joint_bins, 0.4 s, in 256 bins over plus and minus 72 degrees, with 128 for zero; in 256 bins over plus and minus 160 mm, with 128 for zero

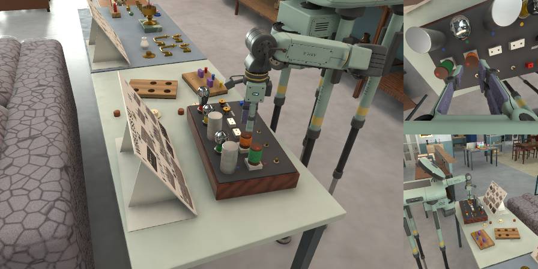R joints -103 107 73 109 69 100 13, 532 312 177, 0 1 -100, -40 -92 -1, 32. Torso joints 615. Base. Camera 960 1015 727, -29 -75 -60, -94 34 3

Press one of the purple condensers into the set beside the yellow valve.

132 129 117 154 117 124 119 68 128 128 128 128
